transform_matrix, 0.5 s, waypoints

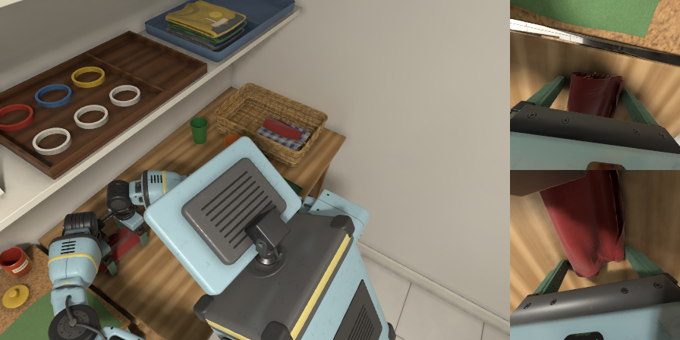R 639 23 816, -1 0 -100, 100 -2 -1, 106. L 644 153 816, 0 0 -100, 100 -2 0, 107. Base. Camera -1 359 1867, 33 -59 -74, -83 -55 7
right matrix: 0.020 1.000 -0.011 0.639 1.000 -0.020 0.002 0.023 0.002 -0.011 -1.000 0.816; gripper: 0.106
left matrix: 0.016 1.000 -0.001 0.644 1.000 -0.016 0.001 0.153 0.001 -0.001 -1.000 0.816; gripper: 0.107
base: 0.000 0.000 0.000

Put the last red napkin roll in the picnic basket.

right matrix: 0.023 1.000 -0.011 0.635 1.000 -0.023 0.001 0.023 0.001 -0.011 -1.000 0.815; gripper: 0.099
left matrix: 0.019 1.000 -0.002 0.641 1.000 -0.019 0.002 0.153 0.002 -0.002 -1.000 0.815; gripper: 0.100
